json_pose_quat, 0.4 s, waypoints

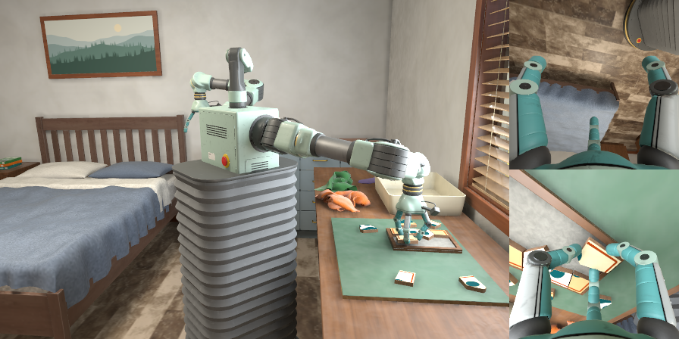R 379 -477 50, 0 0 -100, -80 60 0, 42, tips 0 -30 146, 26 14 146, -25 14 147. L 165 587 323, 0 0 -100, 0 -100 0, 142, tips 0 82 147, 71 -41 147, -71 -41 147. Base. Camera -709 -1206 584, 54 81 -23, 83 -56 -3
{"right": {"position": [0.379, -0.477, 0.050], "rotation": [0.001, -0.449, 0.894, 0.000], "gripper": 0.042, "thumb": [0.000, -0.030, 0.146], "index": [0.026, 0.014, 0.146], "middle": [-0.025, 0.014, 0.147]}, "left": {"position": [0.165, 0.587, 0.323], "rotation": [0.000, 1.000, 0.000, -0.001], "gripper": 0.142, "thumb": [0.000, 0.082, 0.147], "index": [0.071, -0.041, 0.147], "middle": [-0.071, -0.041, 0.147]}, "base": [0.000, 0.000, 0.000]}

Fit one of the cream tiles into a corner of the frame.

{"right": {"position": [0.377, -0.477, 0.042], "gripper": 0.028, "thumb": [0.000, -0.025, 0.145], "index": [0.019, 0.011, 0.144], "middle": [-0.018, 0.010, 0.144]}, "left": {"position": [0.164, 0.587, 0.323], "rotation": [0.001, 1.000, 0.000, 0.000]}}
